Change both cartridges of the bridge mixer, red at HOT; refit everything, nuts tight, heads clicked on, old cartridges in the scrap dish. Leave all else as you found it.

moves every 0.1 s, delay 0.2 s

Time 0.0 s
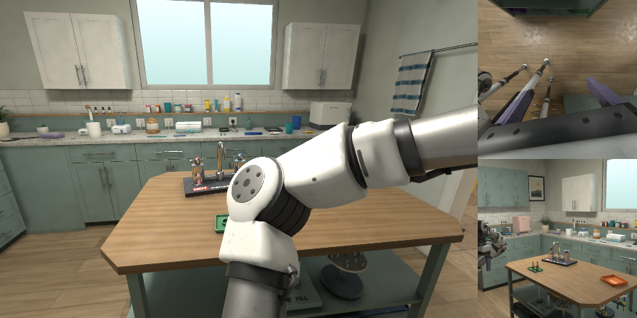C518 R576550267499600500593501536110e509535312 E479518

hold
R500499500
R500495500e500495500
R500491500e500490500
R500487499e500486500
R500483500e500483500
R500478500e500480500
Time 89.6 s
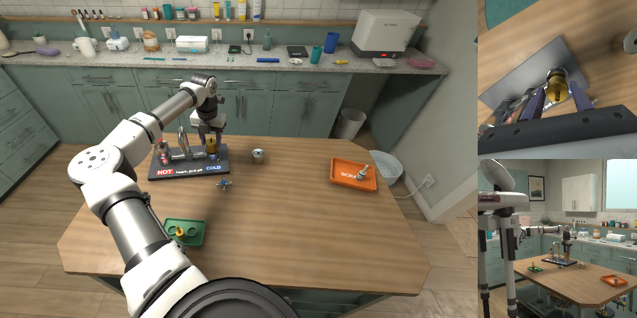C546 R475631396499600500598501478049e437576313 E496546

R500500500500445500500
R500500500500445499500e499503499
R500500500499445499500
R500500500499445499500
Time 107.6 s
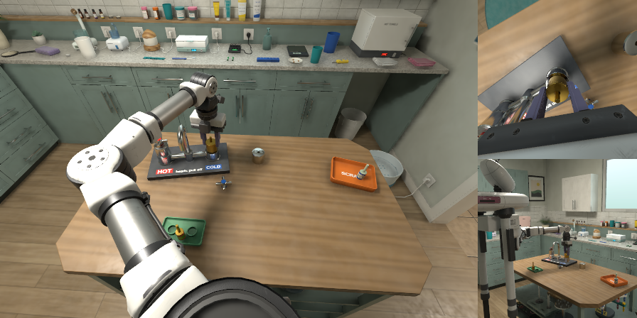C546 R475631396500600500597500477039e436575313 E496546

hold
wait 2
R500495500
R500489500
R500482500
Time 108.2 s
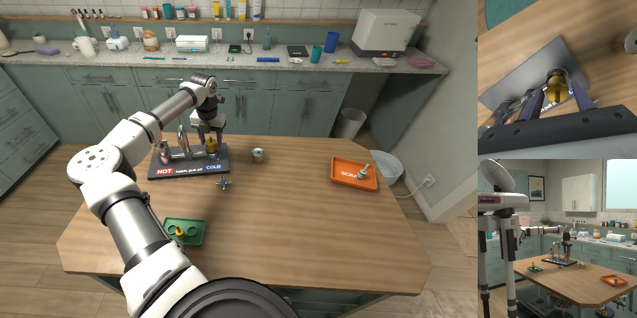C546 R475631396500600500597500476054e436575313 E496546

R501476500500500500513
R507473500
R515475500
R529486500
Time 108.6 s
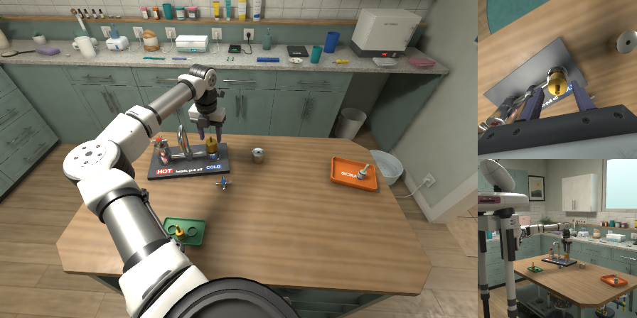C546 R475624396500600500597500476054e437572313 E496546

R542500500
R549513501
R549521501
R548526501
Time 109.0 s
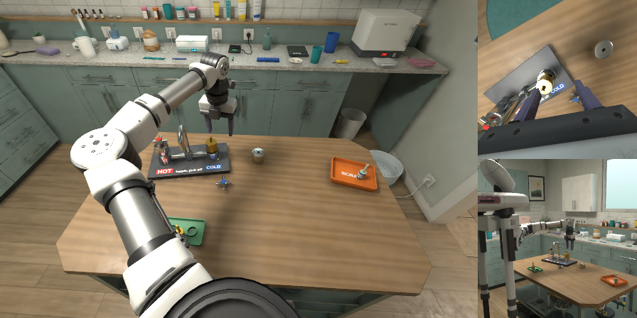C546 R487618396500600500597500476067e442568316 E496546

R546528501
R541527501
R535524500
R524519500500500499500
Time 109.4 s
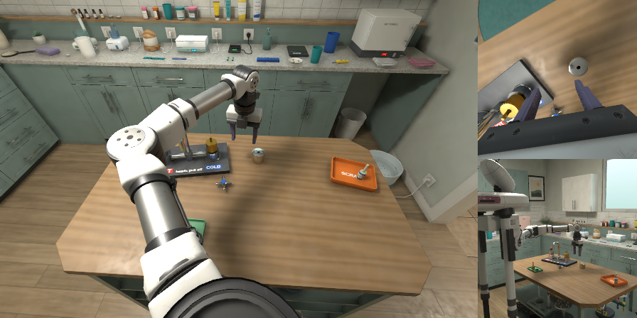C546 R508628396499600500597501476067e451573324 E496546

R515513500
R506507500
R502502500500500500500
hold
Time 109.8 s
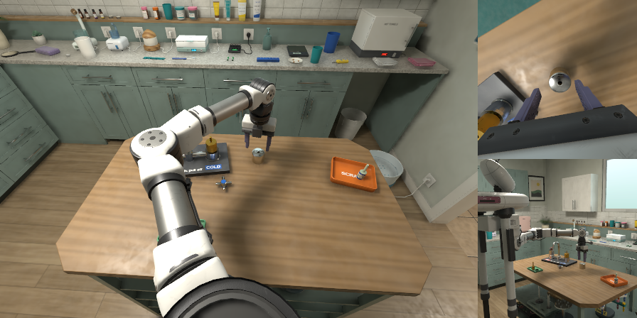C546 R518636396500600500597500476067e458577327 E496546

hold
hold
R500509500
R501518500
R501521500e501515500
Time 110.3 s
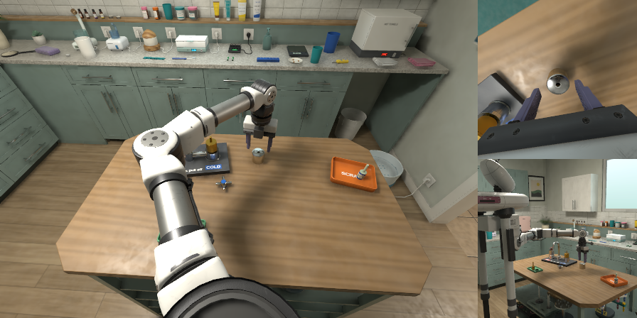C546 R519637396500600500597500476067e458577328 E496546

R500517500
R500510500
hold
R500500500
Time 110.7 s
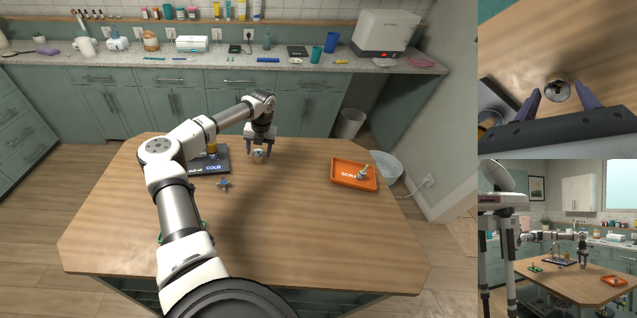C546 R520646396500600500597500476067e459583327 E496546

R500500500500500500476
hold
hold
hold
hold
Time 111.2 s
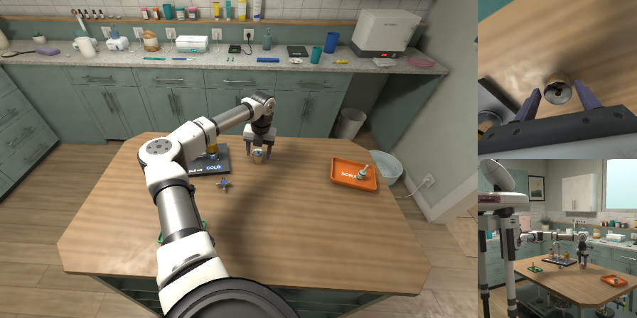C546 R519646396500600500597500476063e459583328 E496546

hold
hold
R500500500500500500491
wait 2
R500494500
R498486500
R491474500
R483464499
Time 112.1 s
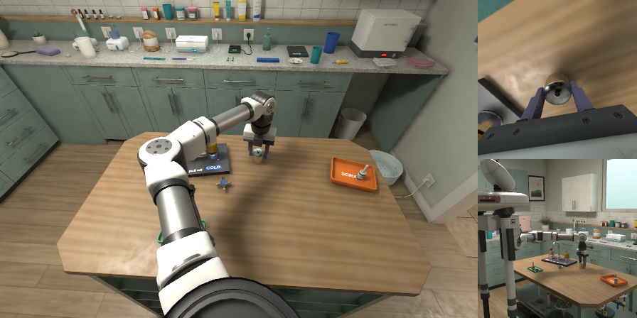C546 R519646396500600500597500476049e459583328 E496546

R472461499
R463462500
R458464500
R455467499
